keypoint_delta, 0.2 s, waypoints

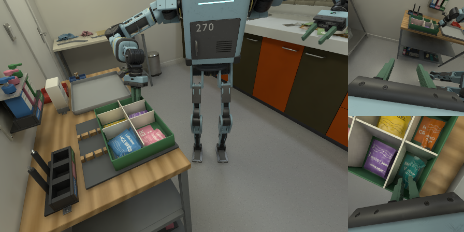R -232 471 803, -12 95 -28, -91 1 42, 14. L 541 245 794, -74 58 -35, -43 -1 90, 59. Base. Camera 1352, -5 59 81, 100 9 0

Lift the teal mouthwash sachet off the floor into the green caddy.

R504440494520501491482501508 L500500500 B500500500
